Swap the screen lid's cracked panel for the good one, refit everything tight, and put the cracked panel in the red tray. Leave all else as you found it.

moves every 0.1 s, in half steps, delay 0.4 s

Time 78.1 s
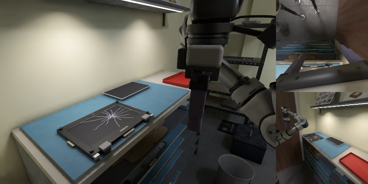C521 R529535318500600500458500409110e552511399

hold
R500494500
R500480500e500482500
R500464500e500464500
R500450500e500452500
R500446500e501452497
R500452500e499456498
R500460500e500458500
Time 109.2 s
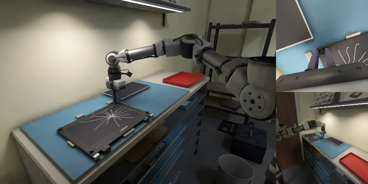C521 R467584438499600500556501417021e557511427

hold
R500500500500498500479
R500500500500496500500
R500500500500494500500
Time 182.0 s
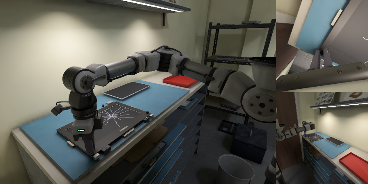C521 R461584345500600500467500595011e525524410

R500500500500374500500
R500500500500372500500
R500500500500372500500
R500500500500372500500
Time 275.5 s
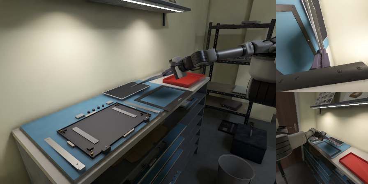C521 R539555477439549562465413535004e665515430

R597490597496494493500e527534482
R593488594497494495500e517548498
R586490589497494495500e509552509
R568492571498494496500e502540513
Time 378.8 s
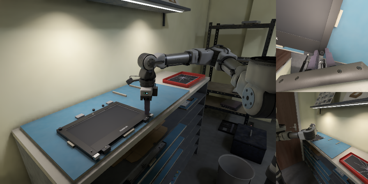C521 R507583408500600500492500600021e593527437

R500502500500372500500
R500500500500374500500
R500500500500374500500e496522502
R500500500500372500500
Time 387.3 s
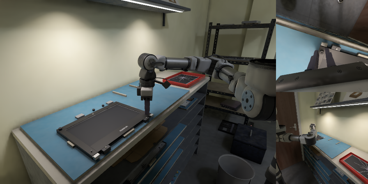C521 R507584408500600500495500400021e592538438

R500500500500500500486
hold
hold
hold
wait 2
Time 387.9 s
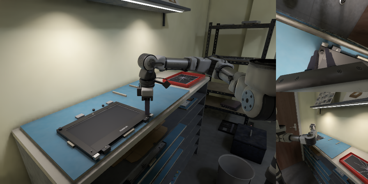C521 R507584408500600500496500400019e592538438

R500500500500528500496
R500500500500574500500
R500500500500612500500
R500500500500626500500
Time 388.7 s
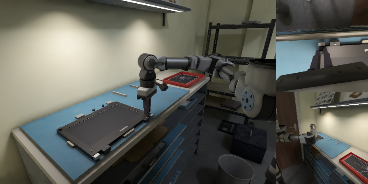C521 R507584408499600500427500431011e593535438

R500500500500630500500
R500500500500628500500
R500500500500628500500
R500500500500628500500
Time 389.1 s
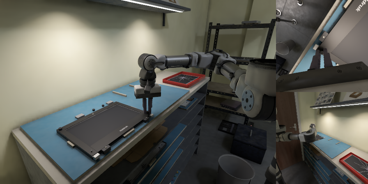C521 R507584408499600500401499514011e594530437

R500500500500628500500e500476496
R500500500500628500500
R500500500500628500500
R500500500500630500500
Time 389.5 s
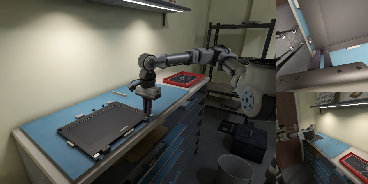C521 R507584408500600501440499580011e594524436

R500500500500630500500
R500500500500628500500
R500500500500628500500e502494499
R500500500500628500500e501502502
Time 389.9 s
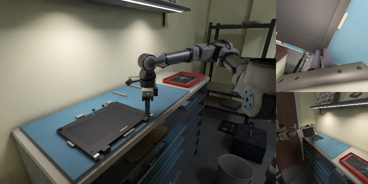C521 R507584408500600500525500597011e594518435

R500500500500628500500e499494498
R500500500500628500500e500502500
R500500500500628500500
R500500500500628500500e499482494
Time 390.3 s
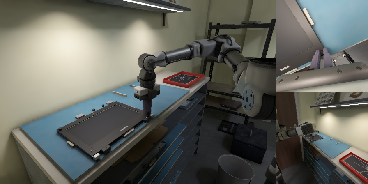C521 R507584408500600500595500531011e594515434

R500500500500602500500
R500498500500556500500
hold
hold
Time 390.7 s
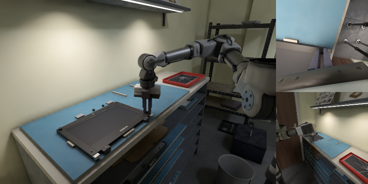C521 R507584408500600500584500446011e594512433

hold
hold
hold
R503498501
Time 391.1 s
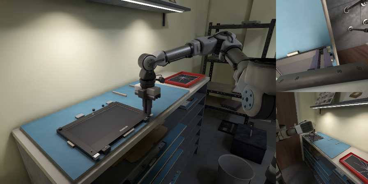C521 R507584408499600500576500435011e594511433

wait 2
R500496500500500500510
R500496500500498500500
R500498500500496500500
R502498499500494500500
R502500499500486500500
R500500500500446500500
R500500500500404500500
R500500500500378500500
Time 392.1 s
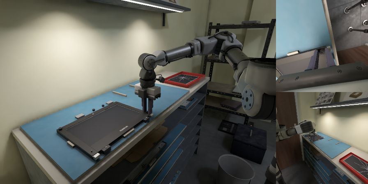C521 R507583408499600500578501437021e594511433

R500500500500374500500e497542513
R500500500500372500500
R498500501500372500500
R500500500500372500500
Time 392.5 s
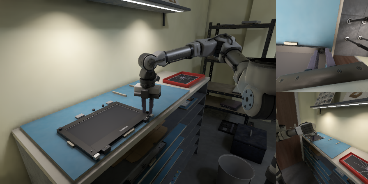C521 R507583408500600500599500487021e594515434

R500500500500372500500
R500500500500372500500
R500500500500372500500
R500500500500374500500
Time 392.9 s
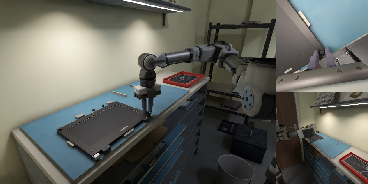C521 R507583408500600500564500577021e594523436

R500500500500374500500e498530505
R500500500500372500500
R500502500500372500500
R500500500500372500500
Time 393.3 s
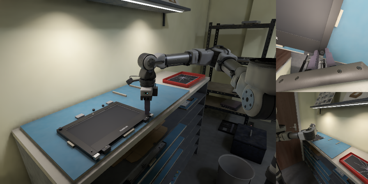C521 R507583408500600500481500598021e593528437

R500500500500372500500
R500500500500372500500
R500500500500374500500e496524502
R500500500500374500500
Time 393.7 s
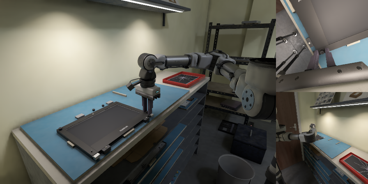C521 R507583408500600501417500556021e593533438

R500500500500372500500
R500500500500372500500e500502500
R499500498499372498500e500486500
R500500500499372498500
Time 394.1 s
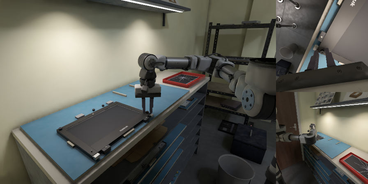C521 R507583408500600500408500461021e593538438

R500500500500380500500
R500500500500422500500
R500500500500468500500
hold
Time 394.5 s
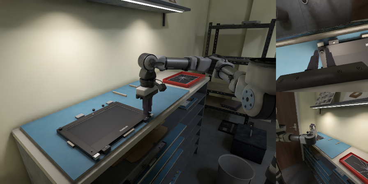C521 R507583408500600500462500407021e592537438

hold
hold
hold
R500502500
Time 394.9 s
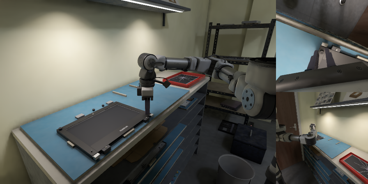C521 R507583408500600500496500400021e592538438

hold
hold
hold
R500500500500500500486
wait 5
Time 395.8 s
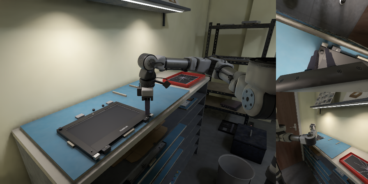C521 R507584408500600500496500400020e592538438

R500500500500526500496
R500500500500574500500
R500500500500612500500
R500500500500626500500
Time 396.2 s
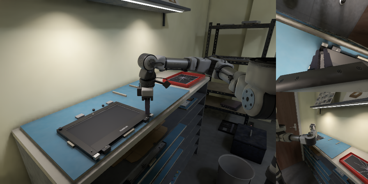C521 R507584408500600500496500400011e592538438

R500500500500628500500
R500500500500628500500
R500500500500630500500
R500500500500630500500
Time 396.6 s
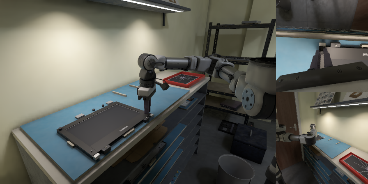C521 R507584408500600500445500417011e593536438

R500500500500628500500
R500500500500628500500
R500500500500628500500
R500500500500628500500
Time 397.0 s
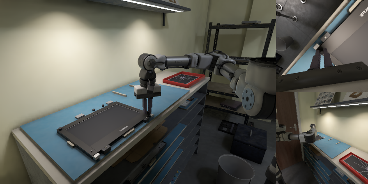C521 R507584408500600500400500503011e593531438

R500500500500628500500
R500500500499628498500
R502500499499628498500
R502500499500630500500
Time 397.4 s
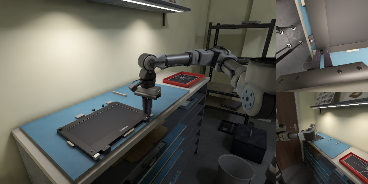C521 R507584408499600500431500572011e594525437

R502500499502630499500
R502500499500628500500
R502500499499628498500e499482494
R502500499499628498500e500502500
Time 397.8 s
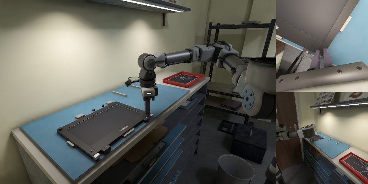C521 R507584408499600500525500597011e594519435

R502500499499628498500
R502500499500628500500e498504501
R500500500500628500500e498502501
R500500500500628500500
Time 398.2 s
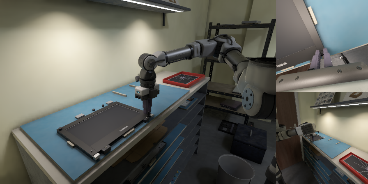C521 R507584408500600500591500541011e594515434

R500500500500602500500
R500500500500554500500
R500500500500516500500
hold
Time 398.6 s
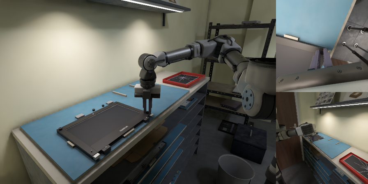C521 R507584408499600500589501455011e594513433

hold
R500500500500498500510
R500500500500496500500
R500500500500494500500
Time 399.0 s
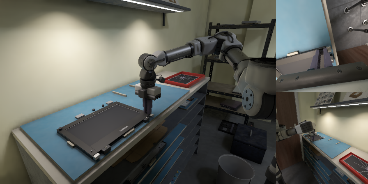C521 R507584408499600500576501435011e594511433

R500500500500486500500
R500500500500448500500
R500500500500408500500e501534511
R500500500500384500500
R500500500500378500500
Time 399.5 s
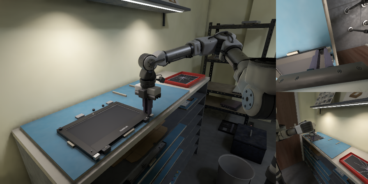C521 R507584408499600500578501437021e594511433

R500500500500378500500
R498500501500378500500
R500500500500378500500
R500500500500378500500
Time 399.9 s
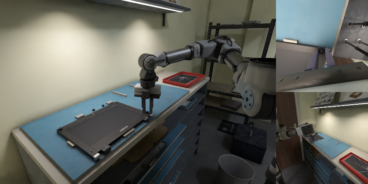C521 R508584408500600500600500506021e594518435

R500500500500378500500e495536507
R500500500500378500500
R500500500500378500500
R500500500500378500500
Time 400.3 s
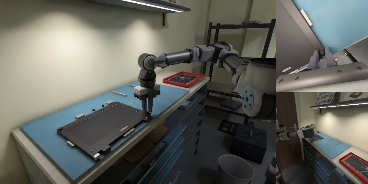C521 R507584408500600500569500572021e594524436

R499500498500378500500
R500500500500378500500
R500500500500378500500
R500500500500378500500
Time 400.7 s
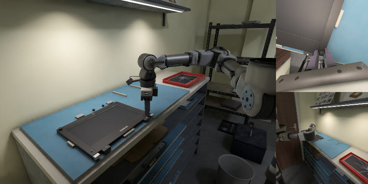C521 R507584408500600500480500598021e593530437

R500500500500376500500
R500500500500376500500
R500500500500378500500e496524502
R500500500500378500500
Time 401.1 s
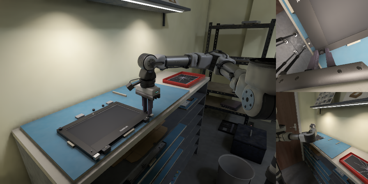C521 R507584408500600500419500559021e593533438

R500500500500378500500
R500500500500378500500
R499502498500378500500e502484499
R500502500500378500500
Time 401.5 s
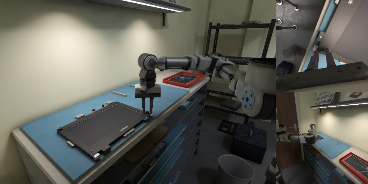C521 R507584408500600500406500467021e592538438

R500500500500378500500
R500500500500386500500
R498500501502424499500
R500500500
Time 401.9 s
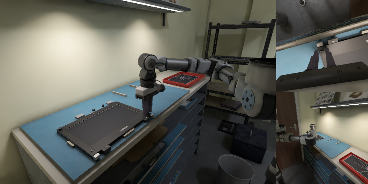C521 R507584408499600500453500412021e593537438

R500500500500494500500
hold
hold
R500500500500502500479
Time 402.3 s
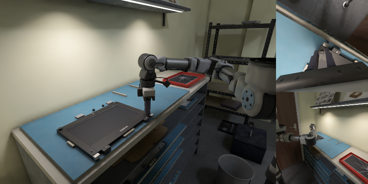C521 R507584408500600501517501401021e592539438

hold
hold
hold
hold
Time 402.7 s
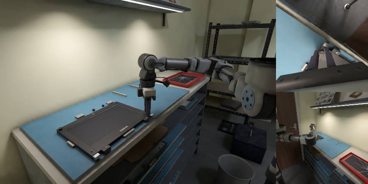C521 R507584408500600500517500401021e592539438

hold
R500500500500526500500
R500500500500574500500
R500500500500612500500
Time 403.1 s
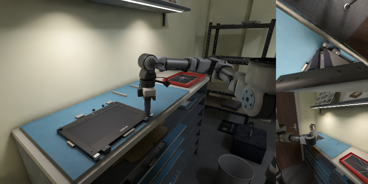C521 R507584408500600500516500401011e592539438

R500500500500624500500
R500500500500626500500
R500500500500628500500
R500500500500628500500
